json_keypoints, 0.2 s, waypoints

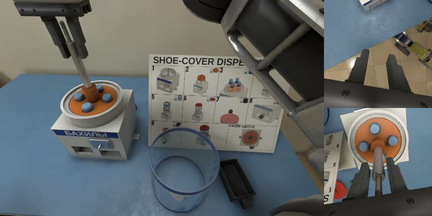R 488 43 318, 0 0 -100, 37 93 0, 28. L 340 218 332, 8 -15 -98, -89 -45 0, 30. Base. Head -20 44. Camera 117 -28 458, 67 -25 -70, -34 -94 0
{"right": {"points": [487.7, 42.7, 437.8, 478.9, 20.6, 317.8, 496.9, 65.2, 317.9]}, "left": {"points": [330.3, 236.0, 450.2, 317.8, 206.1, 332.0, 362.4, 228.9, 332.1]}, "base": [0.0, 0.0, 0.000], "head": [-0.350, 0.769]}

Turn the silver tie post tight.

{"right": {"points": [487.9, 42.7, 437.8, 480.2, 20.1, 317.8, 495.6, 65.7, 317.8]}, "base": [-0.1, 0.0, 0.000]}
